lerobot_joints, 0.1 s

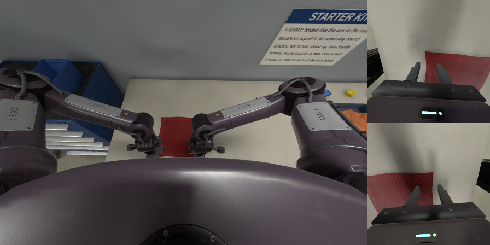R joints 73 24 -113 121 -72 -31 98, 260 -68 71, 4 0 -100, -100 3 -4, 47. L joints 82 36 -125 128 -60 -31 84, 265 135 70, 4 0 -100, 100 -3 4, 44. Torso joints 844. Base. Head 0 63. Camera 118 0 714, 45 0 -89, 0 -100 0
{"right_j1.pos": 73.2, "right_j2.pos": 23.8, "right_j3.pos": -113.4, "right_j4.pos": 121.2, "right_j5.pos": -71.9, "right_j6.pos": -31.1, "right_j7.pos": 98.0, "right_grip.pos": 42, "left_j1.pos": 82.2, "left_j2.pos": 36.4, "left_j3.pos": -124.7, "left_j4.pos": 127.6, "left_j5.pos": -60.2, "left_j6.pos": -30.6, "left_j7.pos": 83.5, "left_grip.pos": 40, "t1.pos": 843.6, "forward.pos": 0.0, "left.pos": 0.0, "turn_left.pos": 0.0, "pan.pos": -0.1, "tilt.pos": 63.0}

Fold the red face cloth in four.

{"right_j1.pos": 72.6, "right_j2.pos": 23.9, "right_j3.pos": -114.0, "right_j4.pos": 120.3, "right_j5.pos": -70.9, "right_j6.pos": -31.7, "right_j7.pos": 96.7, "right_grip.pos": 42, "left_j1.pos": 81.7, "left_j2.pos": 35.9, "left_j3.pos": -125.7, "left_j4.pos": 126.4, "left_j5.pos": -58.7, "left_j6.pos": -31.1, "left_j7.pos": 82.4, "left_grip.pos": 40, "t1.pos": 844.2, "forward.pos": 0.0, "left.pos": -0.1, "turn_left.pos": 0.0, "pan.pos": 0.0, "tilt.pos": 63.0}
